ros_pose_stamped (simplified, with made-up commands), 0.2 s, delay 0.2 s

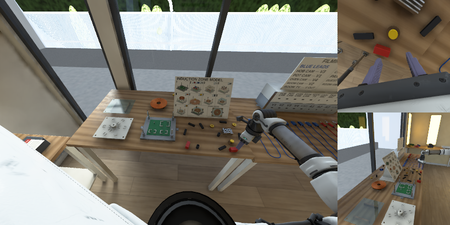R 740 -187 61, 0 0 -100, 88 -47 0, 56. Base. Camera 245 36 632, 66 32 -68, 44 -90 0
pose: {position: {x: 0.7404, y: -0.1872, z: 0.0612}, orientation: {x: -0.858, y: -0.513, z: 0.001, w: 0.001}}
gripper: {position: 0.0563}
base: {forward: 0.0000, left: 0.0000, turn_left: 0.000}

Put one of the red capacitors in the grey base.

pose: {position: {x: 0.7226, y: -0.1667, z: 0.0645}, orientation: {x: -0.959, y: -0.284, z: 0.001, w: 0.000}}
